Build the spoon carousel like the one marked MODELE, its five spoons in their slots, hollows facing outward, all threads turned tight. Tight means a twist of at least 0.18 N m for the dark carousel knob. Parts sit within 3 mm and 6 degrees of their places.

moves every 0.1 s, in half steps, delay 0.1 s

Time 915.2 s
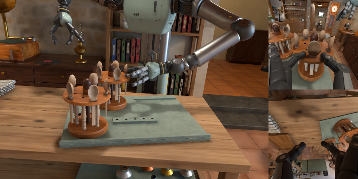C520 R410548527503589455600498505040t500470645i523603629m500528647r477603629e381474628 L499571491403516484484499599042t500530645i523401632m500471647r477400631e632515516

R572566495477482494500t500505500m500495500e493548511 L527450505472518463500
R576572493475480492500t500505500m500495500e494554505 L504442500465524449500i500498498
R574572493475482492500t500506498i500499501m500490497r500498502 L484442498460528442500
R573574491475482494500t500501500i500499500m500499500r500500501 L476442496458528440500
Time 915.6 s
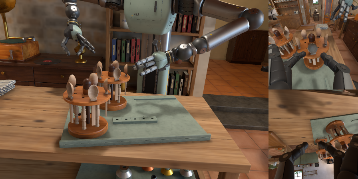C520 R426563525515581443598495518026t500477645i523603629m500521647r477603629e380484629 L503561492410542491501522597042t500530645i523402633m500471647r477398629e635501515

R577574490473480495500t500503499m500497499 L473444495460530438500i500495495e422438425
R576572492473482495500t500509497i500498501m500487496r500498502 L469454493462532437500e389424413
R572570493473484495500t500500501i500503498m500501501r500500499 L463464492464534439500
R572570493473484495500i500502498 L451476495472542440500
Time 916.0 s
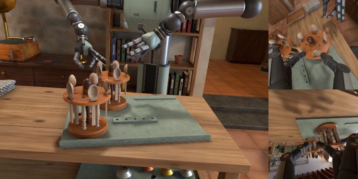C520 R443579522526569432594496532012t500483643i523597634m500512644r477601631e379495621 L497551491434575492538542583042t500530645i523402634m500471647r477398629e613486498

R567568491474486497500r500502498 L441488494478546440500
R563560482478488498500i500504496r500504496e517580452 L437496494484550441500
R556550472484490498500r500504496e522580460 L441502498490550443500e305426497
R547536463490494499500t500499500 L448506499495546448500e314422524
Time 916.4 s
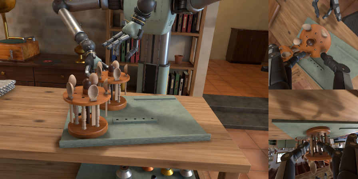C520 R459594517536555425590499543021t500480645i523597634m500519647r477600632e383511611 L483550489475597498583522551042t500530645i523402633m500471647r477398629e573469491

R538524456 L456510498498542456500e332426547
R529514453498500500500 L470518497499530470500e378454544
R524510459 L486524497500516484500e423480532
R516506476 L498518498499506494500
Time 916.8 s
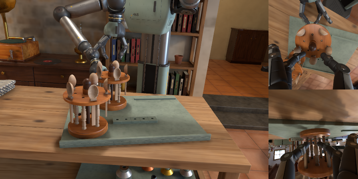C520 R465598507537553424590500544022t500479645i523598633m500519647r477599632e387517600 L476555488500600500595500530042t500530645i523402633m500471647r477398629e546458500

hold
R504498502
hold
hold
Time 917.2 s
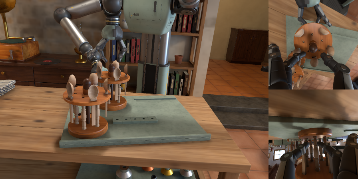C520 R466599506537553424590500544022t500479645i523598633m500519647r477599632e388517599 L476556488500600500596500529042t500530645i523402633m500471647r477398629e545458500

hold
R508508501 L501514506
R516518500 L499530510
R520516494 L499536508
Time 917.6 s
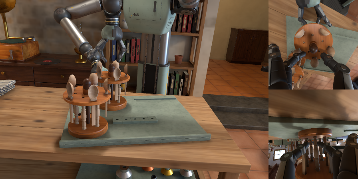C520 R467600506537553424590500544022t500479645i523598633m500519647r477599632e389519598 L475558489500600500596500529042t500530645i523402633m500471647r477398629e544460500

R515508486 L500532504
R509502489500500498500 L502518502
L504506502
hold
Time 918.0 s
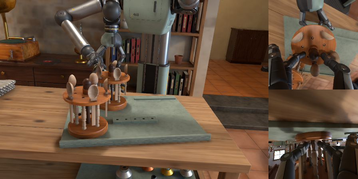C520 R469602504538553424590499544022t500479645i523598633m500519647r477599632e390521596 L475564489500600500596500530042t500530645i523402633m500471647r477398629e543463499

hold
hold
hold
L504498500
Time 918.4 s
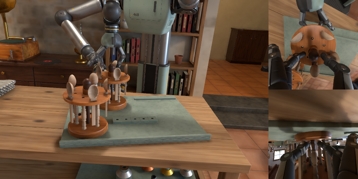C520 R469602504538553424590499544022t500479645i523598633m500519647r477599632e390521596 L475564490500600500596500530042t500530645i523402633m500471647r477398629e543463499

hold
hold
L504498502
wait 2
R502502502
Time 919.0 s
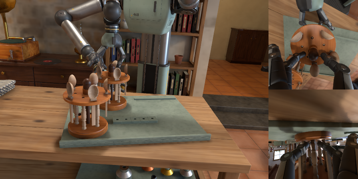C520 R469602504538553424590499544022t500479645i523598633m500519647r477599632e390521596 L475564489500600500596500530042t500530645i523402633m500471647r477398629e544463499

R504504502
R504504502
R502504500
R502506500
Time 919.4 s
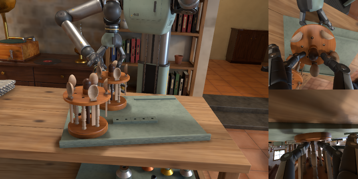C520 R469603504538552424590499544021t500480645i523598633m500519647r477599632e390521596 L475564489500600500596500530042t500530645i523402633m500471647r477398629e544463499

R502506502
R502506502
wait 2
R502508502
R502512502
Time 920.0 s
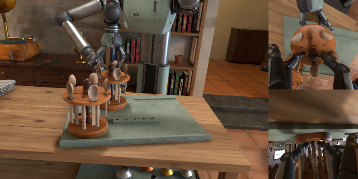C520 R469603504538552423590500544021t500480644i523598633m500519647r477599632e390522596 L475564490500600500596500530042t500530645i523402633m500471647r477398629e544463499

R502514504t500498501
hold
hold
R502514504t500497501 L502500498t500496500m500505500
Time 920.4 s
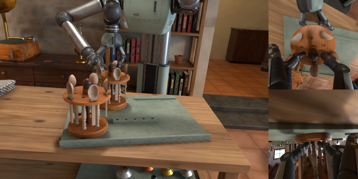C520 R469603504537552423590500544021t500481644i523598633m500519647r477599632e391522596 L475564490500600500596500530042t500530645i523402633m500471647r477398629e544463499

R502516504 L502500496t500496499m500506498
Lt500488497i500497498m500519495r500503503
Rt500496502 Lt500497500i500495496m500502500r500499500
Lt500496500
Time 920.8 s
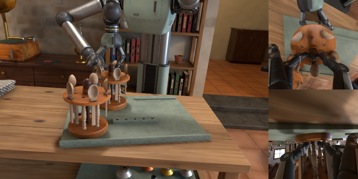C520 R469603504537551423590501544021t500481644i523598633m500519647r477599632e391522596 L475564489500600500596500530029t500525645i523399631m500478646r477397629e543463499

L504498500t500492498i500499499m500511497r500502501
Rt500496502 Lt500482493i500503502m500527488r500504504
Lt500475488i500506505m500538479r500506505
Rt500495502 L502498500500508500500t500476489i500507505m500537480r500506505
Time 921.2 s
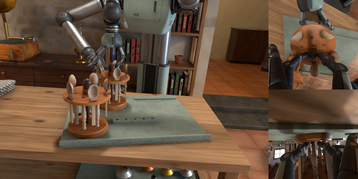C520 R469603504537551423590501544021t500480644i523598633m500519647r477599632e391522596 L475564489500600500596500530025t500523644i523404635m500480646r477402633e543463499

L502498500500518500500t500475489i500505504m500537480r500507505
L502498500500520500500i500504503r500507505
L502498500500520500500
L502498498500522500500r500505503e495488507
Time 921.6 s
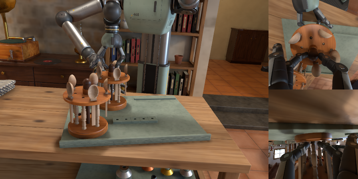C520 R469603504537551423590501544021t500480644i523598633m500519647r477599632e391522596 L475564489500600500599500517025t500522644i523410639m500480646r477410639e543463499

Rt500495503 L502498498500522500500
L502496498500514500500i500501501r500504502
Rt500494502 Lr500504502
R502518502 Lr500504502
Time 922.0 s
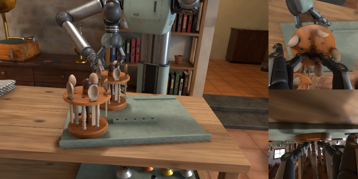C520 R470603504537551423590501544021t500480645i523598633m500519647r477599632e391522596 L475564489500600500600500507025t500522644i523411640m500480646r477416643e543461500

Rt500494502 Lr500505502
hold
R500518504 Lm500537480r500504502
Rt500494502 L502498500500510500500r500503502
L502498500500518500500
hold
